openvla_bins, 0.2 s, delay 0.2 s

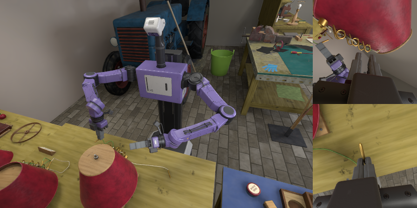R -329 194 913, -4 88 47, -89 -25 39, 5. L -114 201 735, -98 14 -14, 11 -22 -97, 17. Base. Camera 787, -8 -79 -61

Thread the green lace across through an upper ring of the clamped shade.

143 122 105 118 80 129 0 128 128 128 128 128 128 46 128 128 128
